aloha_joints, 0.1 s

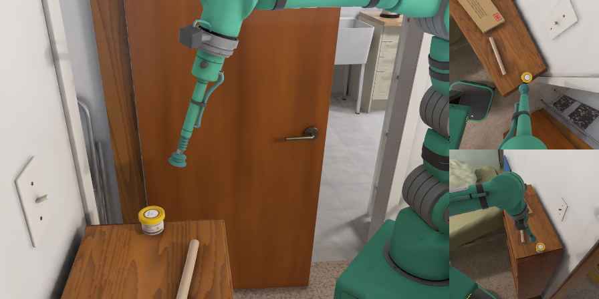R joints -51 3 3 83 -24 85 91, 407 437 139, 20 26 -95, 87 40 29, 40. Torso joints 530. Camera -71 861 488, 58 -67 -46, -76 -65 -1
[-0.897, 0.060, 0.058, 1.445, -0.425, 1.479, 1.588, 1.00, 0.530]

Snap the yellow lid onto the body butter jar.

done
